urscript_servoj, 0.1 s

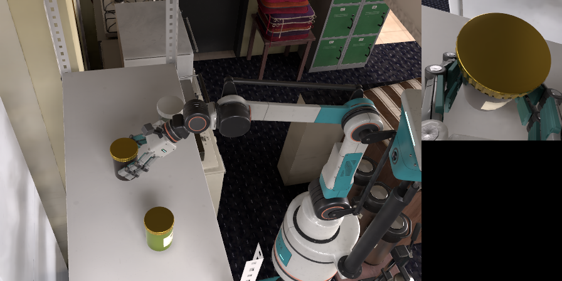R joints 9 3 85 12 38 165, 735 -75 447, 80 0 -60, 1 -100 0, 71. Torso joints 477. Camera 772 734 1502, -22 -61 -76, -97 25 8
servoj([0.1531, 0.0522, 1.4770, 0.2056, 0.6612, 2.8788])
rq_move(105)
set_torso([0.477])

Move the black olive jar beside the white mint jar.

servoj([0.1570, 0.0390, 1.4772, 0.2110, 0.6604, 2.8722])
rq_move(126)
